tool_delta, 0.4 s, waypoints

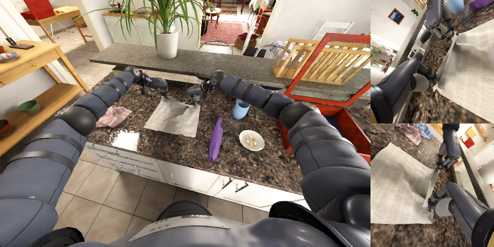R 41 492 533, -2 100 6, -87 -5 50, 0, tips 13 39 125, 25 47 125, 5 50 126, -10 43 56, -22 42 51. L -127 482 599, 8 97 22, -90 17 -40, 0, tips 16 -47 123, 27 -52 126, 5 -41 122, -10 -43 56, -22 -41 51. Base. Head -6 52. Camera 546, 0 78 62, 100 0 0

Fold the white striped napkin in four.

R480499505t503517494i497494497m501492496r500500500l500500500 L488483515501498487500t500489496i495511496m500501500r500500500l500500500 B500500500
